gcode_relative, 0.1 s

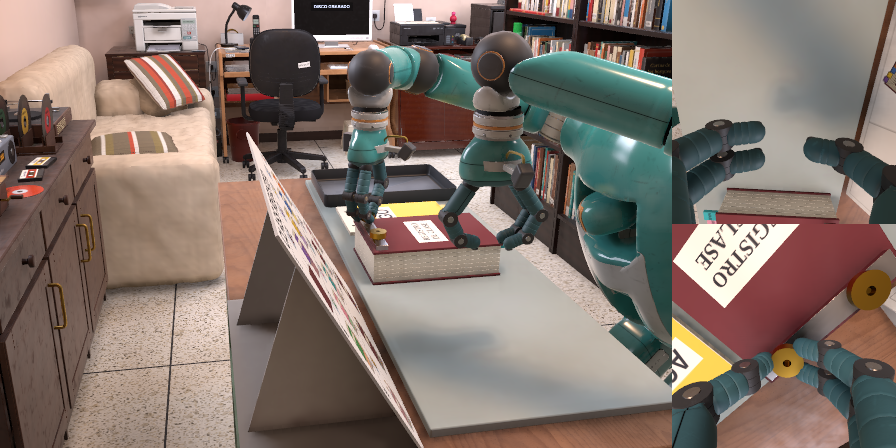R 567 -74 95, 0 0 -100, 73 69 0, 15, tips 0 -16 144, 12 15 146, -12 16 146. L 509 248 147, -1 0 -100, 100 -9 -1, 27, tips 0 23 129, 12 -21 130, -12 -21 130. Base. Camera 932 1011 488, -26 -90 -34, -96 27 0

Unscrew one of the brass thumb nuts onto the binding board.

T1 G91 G1 X0.1 Y-0.6 Z0.1 A0.0 B0.1 C12.1 S0.0
T2 G91 G1 X0.0 Y0.0 Z0.0 A0.0 B0.0 C0.0 S27.8
